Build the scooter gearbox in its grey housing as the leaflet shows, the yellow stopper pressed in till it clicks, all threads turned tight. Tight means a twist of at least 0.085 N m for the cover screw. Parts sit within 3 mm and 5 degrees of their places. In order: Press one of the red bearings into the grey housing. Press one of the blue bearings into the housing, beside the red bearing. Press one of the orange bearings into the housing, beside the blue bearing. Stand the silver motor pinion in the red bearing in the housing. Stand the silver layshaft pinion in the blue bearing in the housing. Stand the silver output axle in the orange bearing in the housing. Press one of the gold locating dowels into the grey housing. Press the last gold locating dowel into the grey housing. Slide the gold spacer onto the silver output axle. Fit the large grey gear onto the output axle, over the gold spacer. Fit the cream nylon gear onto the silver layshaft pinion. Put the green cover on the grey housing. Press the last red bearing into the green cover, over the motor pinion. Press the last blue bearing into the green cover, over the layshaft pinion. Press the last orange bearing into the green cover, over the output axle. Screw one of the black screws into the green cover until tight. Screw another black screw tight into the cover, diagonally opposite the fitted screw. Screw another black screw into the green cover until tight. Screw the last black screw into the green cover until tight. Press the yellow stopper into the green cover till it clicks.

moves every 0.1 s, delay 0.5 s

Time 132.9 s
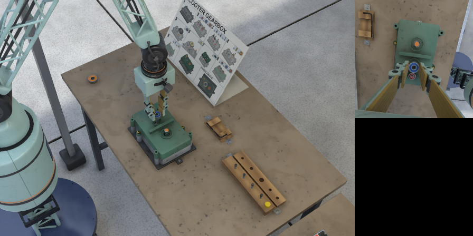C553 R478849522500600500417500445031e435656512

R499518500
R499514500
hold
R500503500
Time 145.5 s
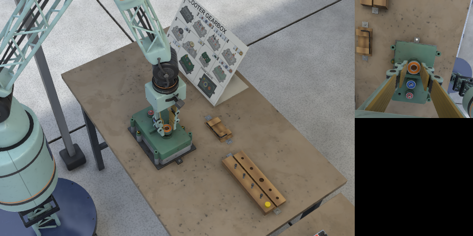C553 R488852508500600500417500445038e442659503

R500503500
R500500500500500500512
hold
R500499500
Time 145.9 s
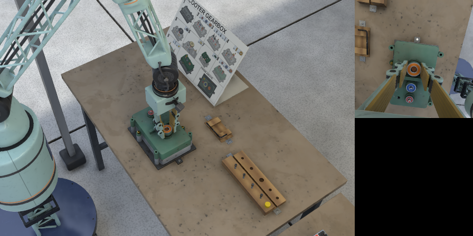C553 R488857508500600500416500445038e446663503

hold
R499499500
R500494500
R500487500
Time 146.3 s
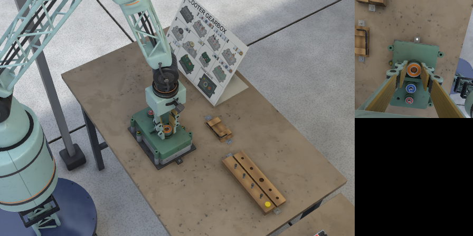C553 R488857508500600500416500445038e446663503

R500481500
R500480500
R500484500
R500489500
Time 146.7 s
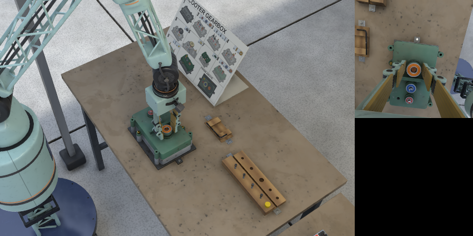C553 R488857508500600500416500445050e446663503

hold
hold
hold
R500500500500500500472
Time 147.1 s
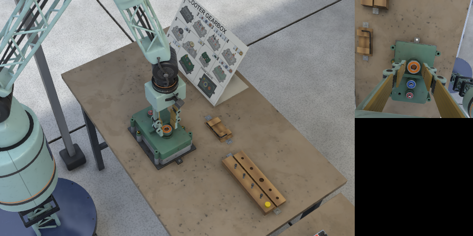C553 R488850508500600500416500445050e440658503

R500499500
hold
hold
hold
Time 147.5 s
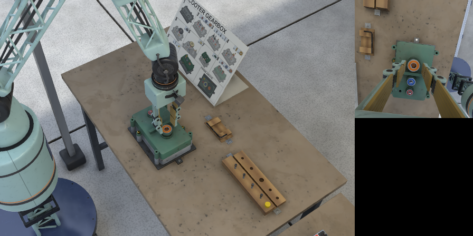C553 R488847508500600500416500445050e437656502

hold
R500501500
R500506500
R500511500
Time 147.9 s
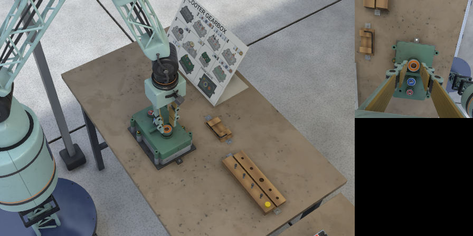C553 R488847508500600500416500445033e437656502

R500514500
R500514500
R500515500
R499522500
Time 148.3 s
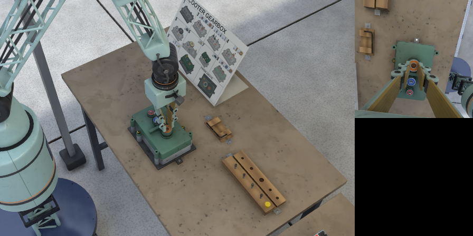C553 R488848508500600500416500445022e437656502

R499523500
R498520500
R498515500
hold
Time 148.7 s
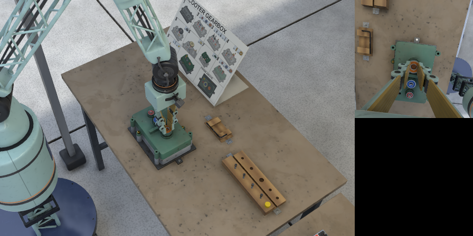C553 R488851508500600500417500445022e441659503

hold
R499505500
R499493500
R499473499
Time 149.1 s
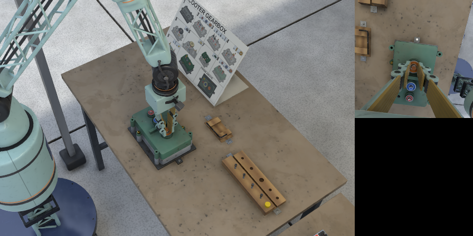C553 R488855508500600500416500445022e444661503

R503458498500499500507
R519468491500495500500
R538489484500491501500
R547505479500490501500
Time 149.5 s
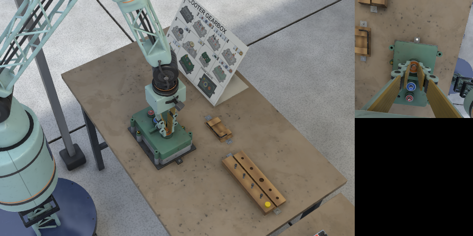C553 R488855508500600500416500445022e444661503

R547510478500490500500
R546513478500489499500
R547515478500489499500
R546514478499489498500
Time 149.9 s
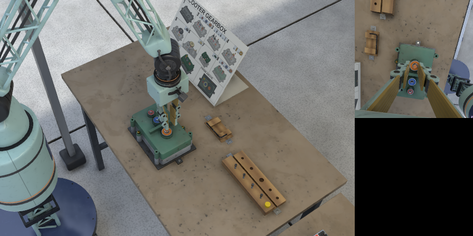C553 R493842506501600500419501441029e434654501

R547514479499489498500
R547514479499490498500
R546515478499490498500
R546515479499489498500
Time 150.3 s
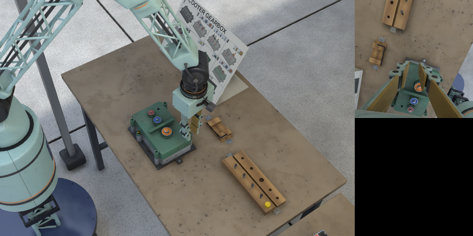C553 R511845498499600501428500430029e446663495

R545515479499490497500
R540516481500491497500
R532516485500493497500
R519515491499496497500
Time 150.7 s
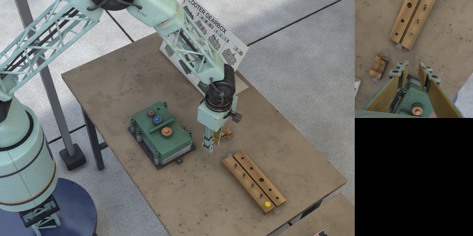C553 R533852488498600501441499419029e459674490

R507513497
R500507500
hold
hold
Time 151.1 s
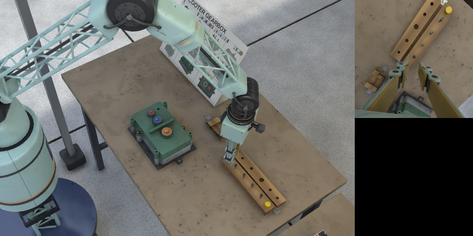C553 R550858480498600501454500411029e470686485

R500500500500500500500
hold
hold
R501505500
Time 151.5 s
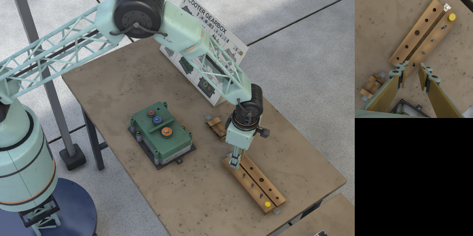C553 R553863478500600500456500410029e474691484

R501510500
R501512500
R500509500
R500507500
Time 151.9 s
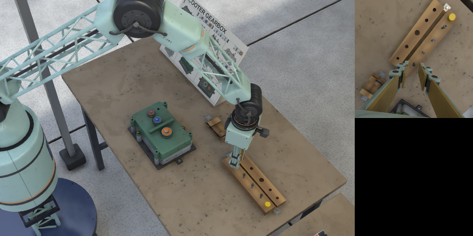C553 R553863478500600500456500410029e474691484

R500505500
hold
hold
R500500500500500500471
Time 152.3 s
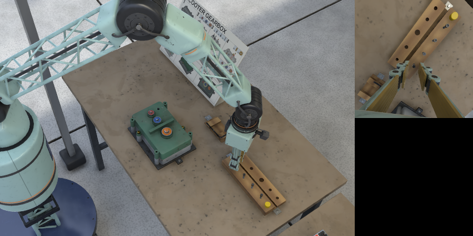C553 R553866478500600500456500410029e476693484

hold
hold
hold
hold
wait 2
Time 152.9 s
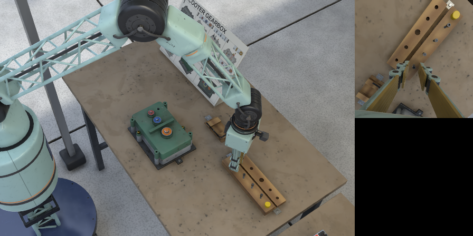C553 R553868478500600500456500410029e477694484

hold
hold
hold
R500488500
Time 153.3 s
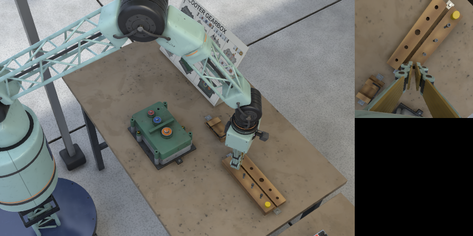C553 R554868478500600500456500410008e477694484

R500475500
R499459500
R498452501
R489449505500499501500
R480453510500498501500
R468467515500497501500
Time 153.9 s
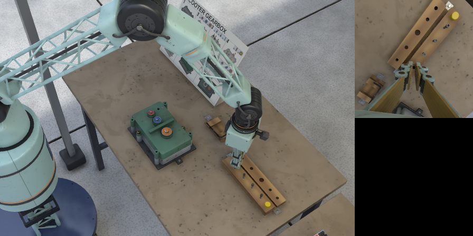C553 R554867478500600500456500410007e476693484

R458481520500496501500
R452493523500495501500
R450498524500495502500
R450501523501495503500
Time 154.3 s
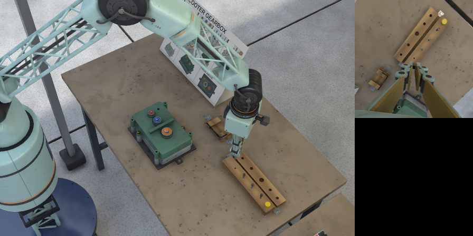C553 R551845480501600500456500410007e466681485

R451501523501495503500
R450501524501495503500
R450501524501495502500
R450502524501495502500
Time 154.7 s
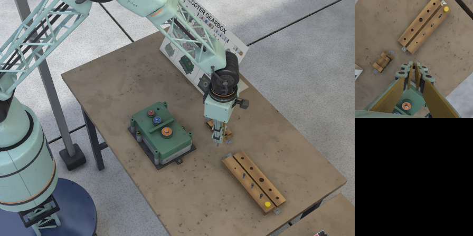C553 R533837488502600499462500408007e452668490

R450501523501495502500
R450501523500495502500
R450501523500495502500
R451501524501495502500
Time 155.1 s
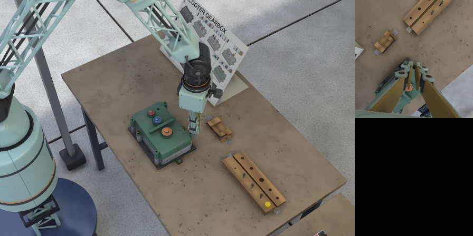C553 R512838498502600500469500405007e442659495

R451501524501496503500
R451501524501496503500
R451502523501495502500
R454503521501495502500
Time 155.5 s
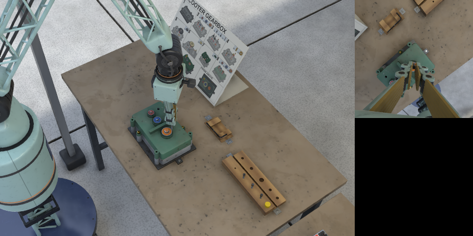C553 R490838508502600499476500403007e431652501

R461504518501496502500
R474505512
R485505507501499502500
R494504503
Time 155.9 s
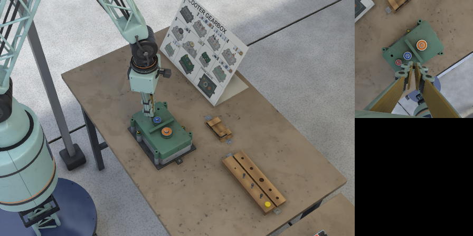C553 R470838518502600499482499402007e421647508

R498502501
hold
hold
R500506500
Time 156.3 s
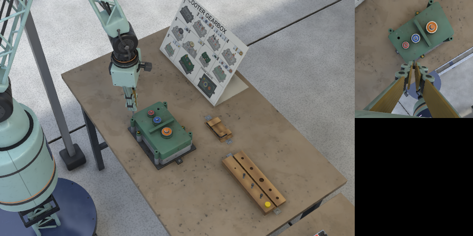C553 R455840524502600499487499401007e415645513

R499511500
R500515501
R499515500
R500513500
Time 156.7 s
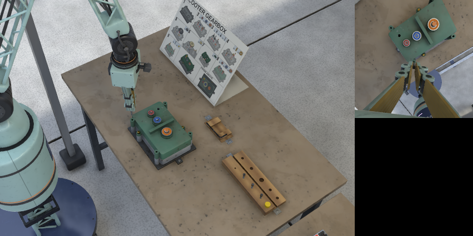C553 R454841525500600500487500401007e416645514

R500509500
R499506500
R500506500
R500503500
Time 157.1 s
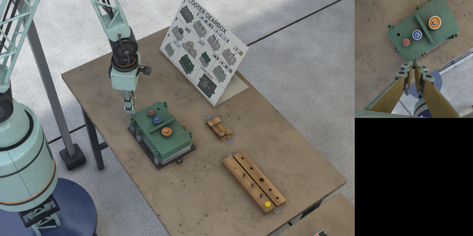C553 R454845525500600500487500401007e420648515

hold
hold
R500507500
R500514500
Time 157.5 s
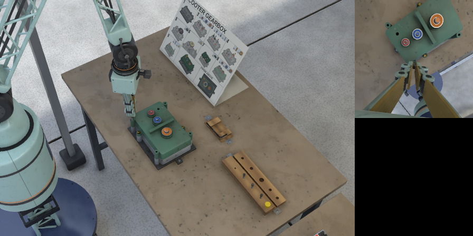C553 R454849525500600500487500401007e425651516

R500518500
R499516500
R500512500
R500508500500502500500
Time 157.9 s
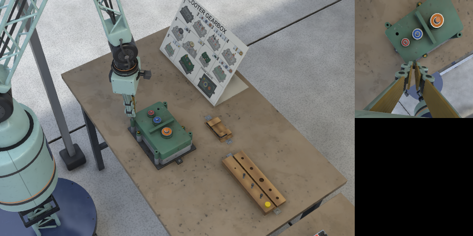C553 R454850525500600500487500401007e426651517

R500503500500516500500
R500502500500532500500
R500502500500539500500
R500502500500540500500
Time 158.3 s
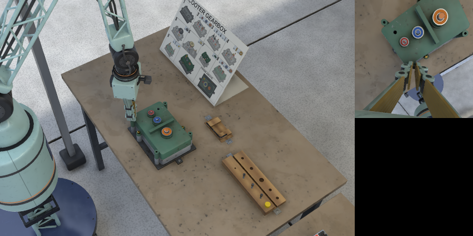C553 R454857525500600500487500401007e433656519

R500502500500541500500
R500502500500541500500
R500502500500540500500
R500502500500540500500
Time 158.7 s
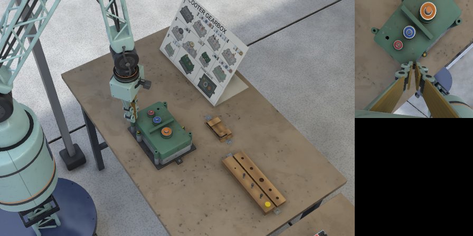C553 R454858525500600500458500409007e435657519

R500502500500541500500
R500502500499541500500
R500502501499540500500
R500502501500542500500
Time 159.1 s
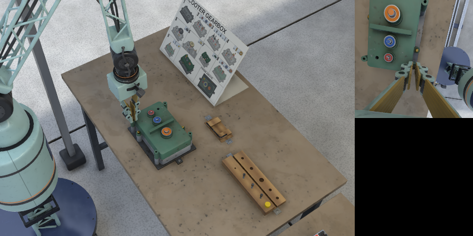C553 R454858525500600500414500449007e435657519

R500502500500543500500
R500502500500542500500
R500502500500541500500
R500502500500541500500
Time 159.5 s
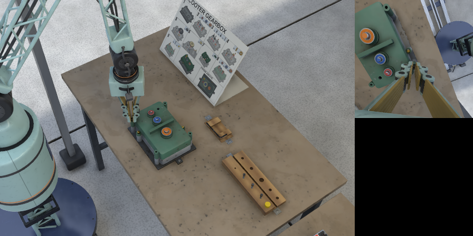C553 R454858525500600500400500504007e435657519

R500502500500542500500
R500502500500542500500
R500502500500542500500
R500502500500542500500
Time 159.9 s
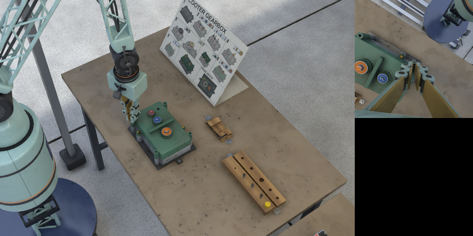C553 R454858525500600500417500555007e435657519

R500502500499542501500
R500503500500542500500
R500503500500543500500
R500503500500543500500
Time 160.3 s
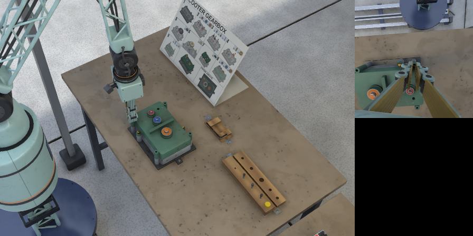C553 R454858525501600500471500596007e435657519

R500503500499542500500
R500503500500542500500
R500503500500543500500
R500503500500543500500
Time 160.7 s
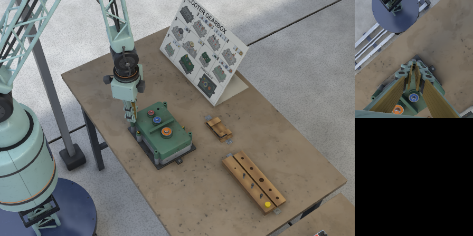C553 R454858525500600500532500595007e435657519

R500503500499542500500
R500503500500542500500
R500503500500543500500
R500503500500543500500
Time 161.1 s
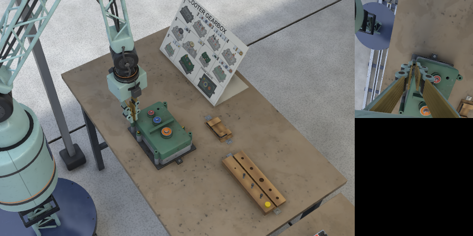C553 R454858525500600500576500565007e435657519

R500503500500542500500
R500503500500542501500
R500503500500542500500
R500503500499534500500
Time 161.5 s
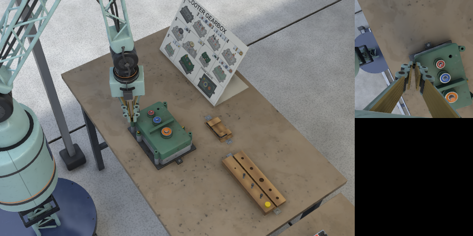C553 R454858525500600500600500500007e435657519

R500503500499518500500
hold
R500503500500501500500
hold
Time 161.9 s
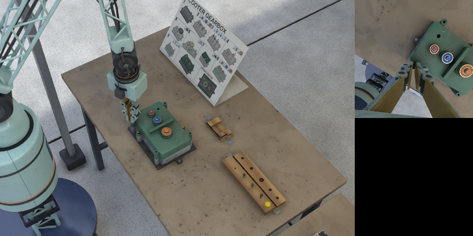C553 R454858525500600501581501442007e436657519

hold
hold
R500503500500500500510
hold
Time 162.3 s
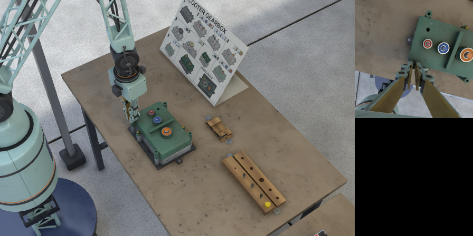C553 R454858525500600500566500425007e435657520

hold
hold
R500502500500500500497
R500500500
